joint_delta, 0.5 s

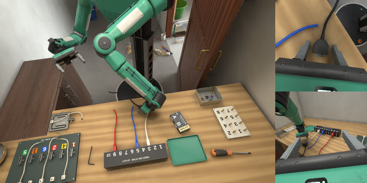R joints 14 25 -19 116 -92 52 -51, 539 -57 300, 31 94 -11, 95 -31 5, 110. L joints 76 -22 123 98 -69 -85 -2, 462 310 16, -4 -50 -86, -100 10 0, 58. Torso joints 806. Camera 850 552 830, -49 -33 -81, -48 87 -6

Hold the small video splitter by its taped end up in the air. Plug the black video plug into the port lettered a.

R513494461504441500536500 L512495493517492489497500
